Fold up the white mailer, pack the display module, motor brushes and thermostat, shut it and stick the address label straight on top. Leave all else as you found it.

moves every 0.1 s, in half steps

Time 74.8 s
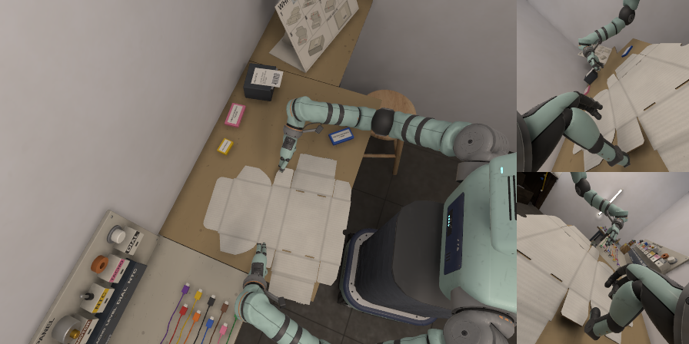C568 R506770361489597478457476413026t513512590i513566591m505537562e589750388 L486769280502597524497524403078t513508604i516412604m503423606e542747210

Lt500504499m500482500
hold
hold
hold
Rt500498503i500502504m500500503
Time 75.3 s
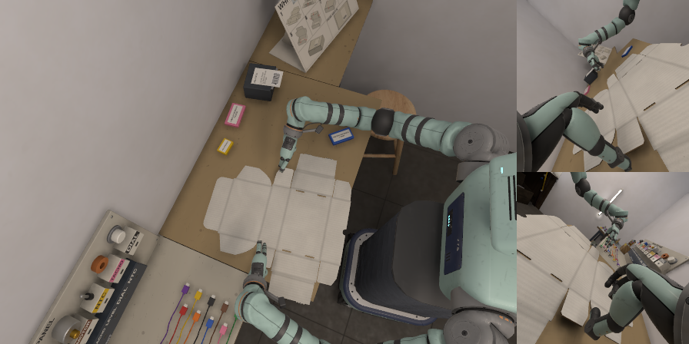C568 R506770361489597478457476413027t513512590i513567591m505537563e589750388 L486769280502597524497524403081t513510603i517414605m503411606e542747210

Rt501494509i501509511m499503517
Rt500486513i502517513m498521536
Rt499481510i503519508m498541538
Rt499483505i504511503m499549526
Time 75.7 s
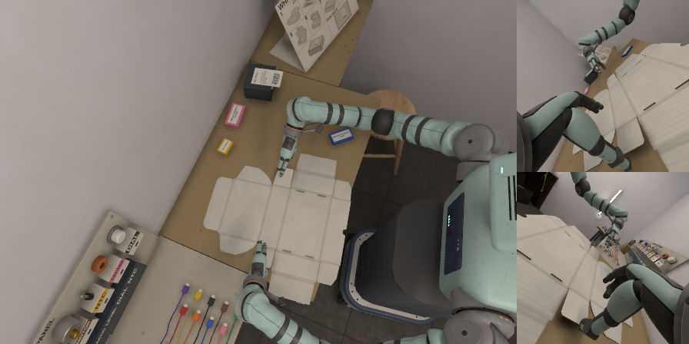C568 R506770361489597478457476413065t513497604i515586604m503562602e589750388 L486769280502597524497524403081t513510603i517414605m503411606e542747210

Rt500491501m500532509
Rt500497500i502502500m500518500
Rt500499500m500508500
Rm500505500
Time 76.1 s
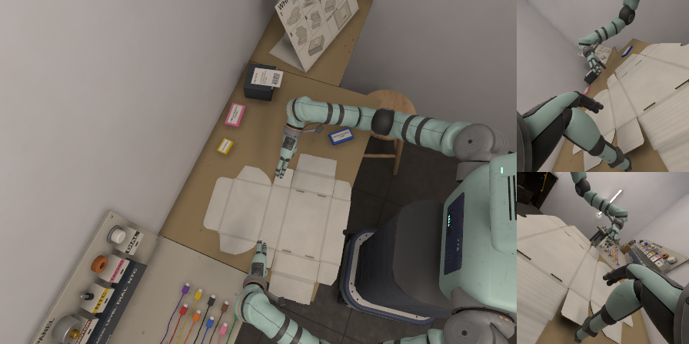C568 R506770361489597478457476413081t513490604i518589604m503589605e589750388 L486769280502597524497524403081t513510603i517414605m503411606e542747210

hold
hold
R551506489500510500500 L538500534490504501500
R603516476500518500500e601562521 L574502570478504501500
R624518472500520500500e621564517 L590502582475504503500
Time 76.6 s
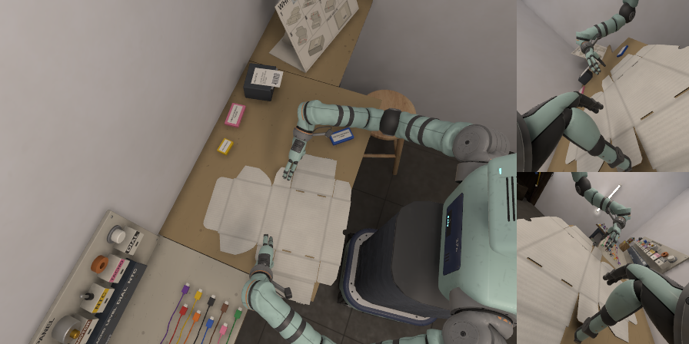C568 R517772358488597480451476416081t513490603i518589604m503590606e601757391 L493770288502599516495516401081t513510603i517413605m503411606e542748211

R624518472498522499500e623552509 L589504581476504502500
R623520471498522499500e624544500 L585516577483504501500
R620522467498522499500e626538489 L581532575490502501500
R614522459496524502500e628538470 L579540571
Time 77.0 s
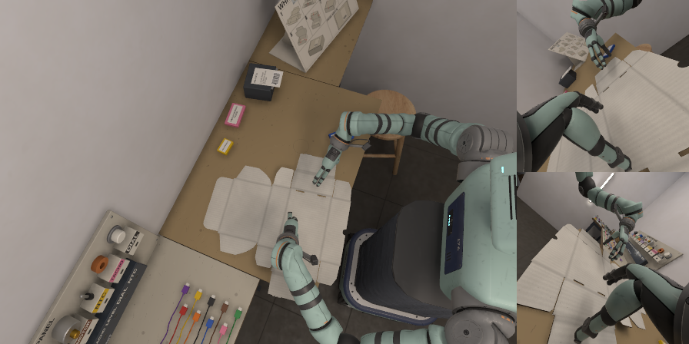C568 R543776352484597482437476426081t513490603i518589604m503590606e629767392 L511775305500600502492502400081t513510603i517413605m503411606e542750220

R606524445494526506500e630542439 L574542563
R588526420489528514500e626552387 L546540537501502498500
R568528399484532523500e628550334 L515536509
R557530390478532529500 L502530497
